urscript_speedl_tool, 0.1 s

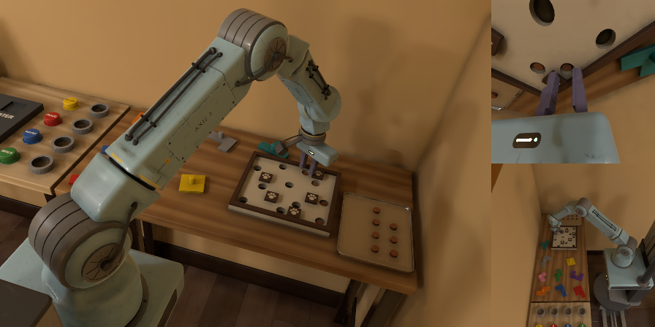R 210 683 812, -1 100 1, -68 -2 74, 22. Base. Camera 726, 5 65 76, 100 -7 0

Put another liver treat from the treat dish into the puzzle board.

speedl(in_tool([-0.010, -0.064, -0.042, 0.00, 0.00, 0.00]), a=5)
rq_move(156)
set_base([0.000, 0.000, 0.00])
